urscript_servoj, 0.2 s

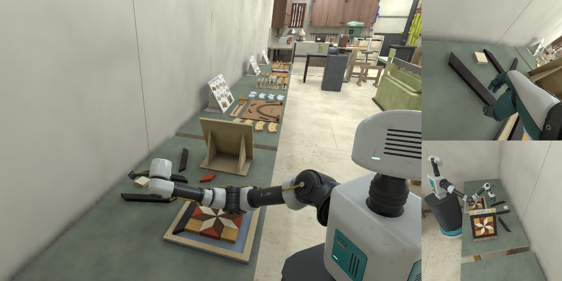R joints 37 46 84 -1 -110 75, 449 -630 76, -1 -8 -100, -13 -99 8, 39, tips 15 20 124, 23 74 125, 6 74 125, -10 41 66, -21 39 60. Torso joints 224. Base. Camera 551 266 745, -32 -84 -43, -94 34 1
servoj([0.6474, 0.8050, 1.4699, -0.0146, -1.9135, 1.3110])
rq_move(153)
set_thumb([0.015, 0.020, 0.124])
set_index([0.023, 0.074, 0.125])
set_middle([0.006, 0.074, 0.125])
set_ring([-0.010, 0.041, 0.066])
set_little([-0.021, 0.039, 0.060])
set_torso([0.224])
set_base([0.000, 0.000, 0.0000])

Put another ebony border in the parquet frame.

servoj([0.6446, 0.8076, 1.4734, -0.0108, -1.9143, 1.3134])
set_thumb([0.015, 0.021, 0.124])
set_ring([-0.010, 0.040, 0.065])
set_base([0.027, -0.001, 0.0116])
